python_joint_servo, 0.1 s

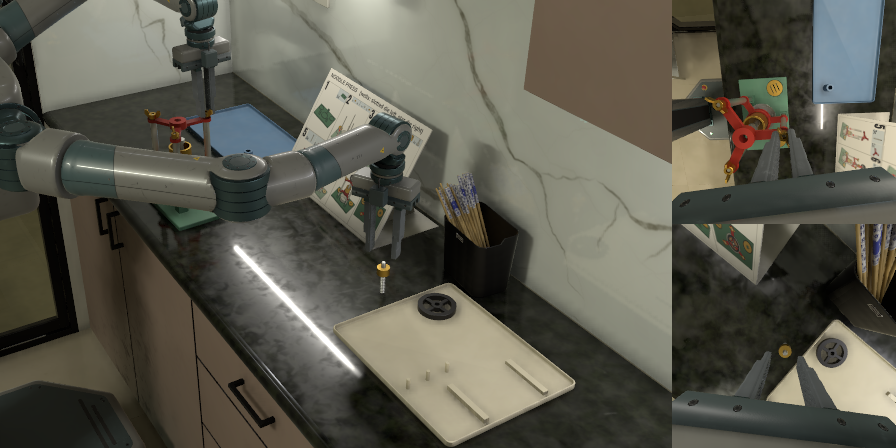R joints 92 53 -91 65 91 -90 -18, 696 -520 115, 0 1 -100, 50 -87 -1, 47. L joints 111 23 -100 100 -72 85 -8, 576 56 227, 0 0 -100, 99 11 0, 16. Torso joints 668. Base. Camera -241 -1807 1140, 46 72 -52, 85 -53 1
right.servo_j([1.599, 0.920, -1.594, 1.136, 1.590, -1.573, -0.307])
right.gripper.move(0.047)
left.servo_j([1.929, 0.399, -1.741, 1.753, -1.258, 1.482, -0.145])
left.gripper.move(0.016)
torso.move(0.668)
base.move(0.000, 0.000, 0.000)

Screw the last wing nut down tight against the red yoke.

right.servo_j([1.598, 0.918, -1.594, 1.134, 1.590, -1.572, -0.308])
left.servo_j([1.886, 0.402, -1.684, 1.752, -1.295, 1.530, -0.802])
left.gripper.move(0.008)
base.move(0.000, 0.000, 0.001)
